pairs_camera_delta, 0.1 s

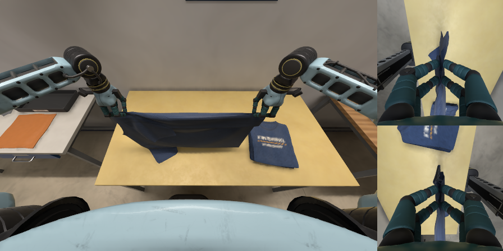R 300 -53 533, 0 55 84, 0 84 -55, 2, tips 18 -10 129, 19 9 129, -19 8 129, -19 -10 130. L -292 -54 534, 0 55 84, 0 -84 55, 2, tips 19 10 129, 19 -8 128, -19 -8 129, -19 8 129. Base. Head 0 57. Camera 831, 0 -54 -84

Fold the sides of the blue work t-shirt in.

R: position x=+0 y=-8 z=+32 rotation rx=+0.5 ry=+0.1 rz=+0.0 grip=-2 thumb thumb_x=+0 thumb_y=+25 thumb_z=-15 index index_x=+0 index_y=-35 index_z=-27 middle middle_x=+0 middle_y=-36 middle_z=-28 ring ring_x=+0 ring_y=+37 ring_z=-28 | L: position x=+0 y=-8 z=+32 rotation rx=+0.4 ry=-0.1 rz=+0.0 grip=-2 thumb thumb_x=+1 thumb_y=-25 thumb_z=-16 index index_x=+0 index_y=+35 index_z=-27 middle middle_x=+0 middle_y=+35 middle_z=-27 ring ring_x=+0 ring_y=-35 ring_z=-27 | base forward=+0 left=+0 turn_left=+0.0 | head pan=-0.1 tilt=+0.0
